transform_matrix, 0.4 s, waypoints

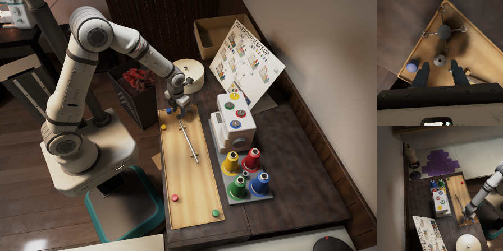R 77 475 916, 0 0 -100, 96 27 0, 42. Base. Camera 721 135 1762, -52 31 -80, 57 82 -5
matrix: -0.274 0.962 -0.001 0.077 0.962 0.274 -0.003 0.475 -0.003 -0.002 -1.000 0.916; gripper: 0.042
base: 0.000 0.000 0.000

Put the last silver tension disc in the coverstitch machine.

matrix: -0.275 0.962 -0.002 0.077 0.962 0.275 -0.002 0.474 -0.001 -0.003 -1.000 0.888
